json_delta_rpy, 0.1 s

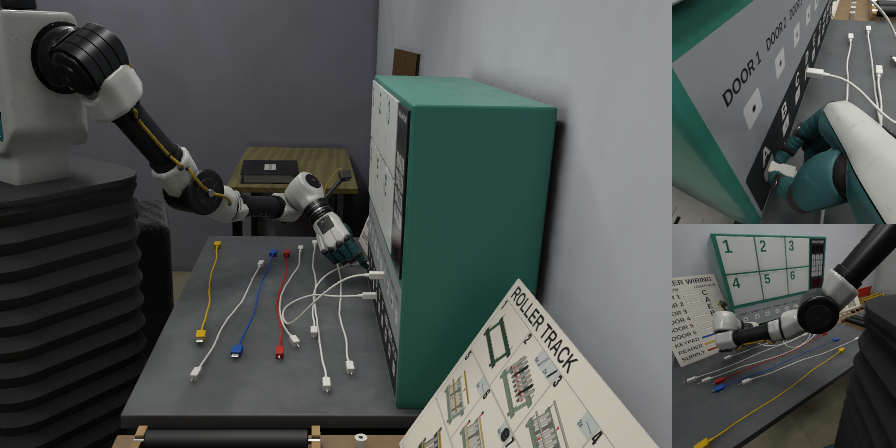R 518 -424 872, 40 -49 -77, -78 -63 -1, 0, tips 16 38 123, 17 60 125, 7 45 62, -10 43 56, -22 42 51. Base. Camera -676 -1223 1386, 77 57 -28, 60 -80 2

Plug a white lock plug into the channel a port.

{}
